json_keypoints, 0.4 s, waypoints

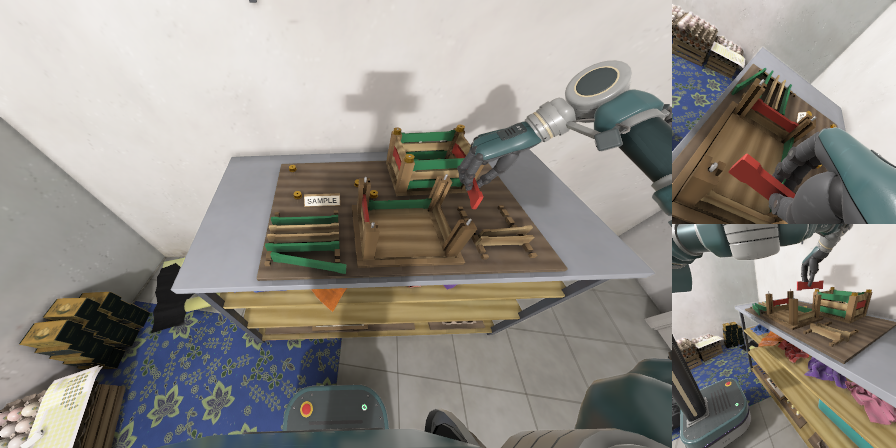R 522 -350 1008, 1 6 -100, 12 99 7, 3, tips 15 38 124, 23 56 125, 5 55 125, -10 42 56, -22 42 51. Base. Camera 130 -30 1356, 63 0 -78, -2 -100 -2
{"arm": {"points": [519.9, -357.8, 1127.7, 520.3, -361.6, 1007.2, 523.1, -338.7, 1008.7], "thumb": [15.0, 37.8, 124.0], "index": [23.1, 56.5, 125.4], "middle": [5.5, 55.4, 125.5], "ring": [-10.1, 42.1, 56.2], "little": [-22.0, 41.8, 50.6]}, "base": [0.0, 0.0, 0.000]}

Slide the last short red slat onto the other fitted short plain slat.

{"arm": {"points": [519.1, -342.0, 1108.0, 518.8, -343.9, 987.6, 518.8, -324.0, 989.0], "thumb": [15.0, 50.8, 119.0], "index": [22.1, 49.8, 122.7], "middle": [5.5, 48.6, 122.2], "ring": [-10.2, 42.4, 55.9], "little": [-21.4, 41.5, 50.6]}, "base": [0.2, 0.0, 0.000]}
